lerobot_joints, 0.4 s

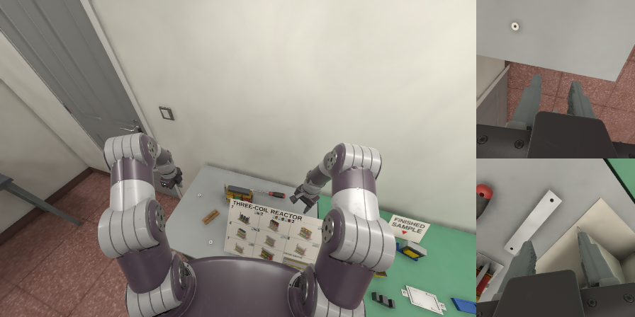R joints 14 32 31 93 0 24 35, 432 -283 169, -1 0 -100, -76 -65 0, 55. L joints 21 30 27 86 0 37 -125, 454 342 224, 0 0 -100, -97 23 0, 36. Torso joints 827. Base. Camera 24 5 905, 70 5 -71, 6 -100 0
{"right_j1.pos": 14.3, "right_j2.pos": 32.2, "right_j3.pos": 30.6, "right_j4.pos": 93.3, "right_j5.pos": 0.0, "right_j6.pos": 24.1, "right_j7.pos": 35.4, "right_grip.pos": 59, "left_j1.pos": 21.3, "left_j2.pos": 30.0, "left_j3.pos": 27.3, "left_j4.pos": 85.9, "left_j5.pos": 0.0, "left_j6.pos": 36.7, "left_j7.pos": -124.7, "left_grip.pos": 38, "t1.pos": 827.4, "forward.pos": 0.0, "left.pos": 0.0, "turn_left.pos": 0.0}

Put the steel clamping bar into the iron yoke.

{"right_j1.pos": 11.6, "right_j2.pos": 37.6, "right_j3.pos": 31.6, "right_j4.pos": 89.7, "right_j5.pos": 0.1, "right_j6.pos": 21.2, "right_j7.pos": 56.3, "right_grip.pos": 59, "left_j1.pos": 21.3, "left_j2.pos": 30.0, "left_j3.pos": 27.3, "left_j4.pos": 85.9, "left_j5.pos": 0.0, "left_j6.pos": 36.7, "left_j7.pos": -124.7, "left_grip.pos": 38, "t1.pos": 827.4, "forward.pos": 0.1, "left.pos": 0.1, "turn_left.pos": 0.0}
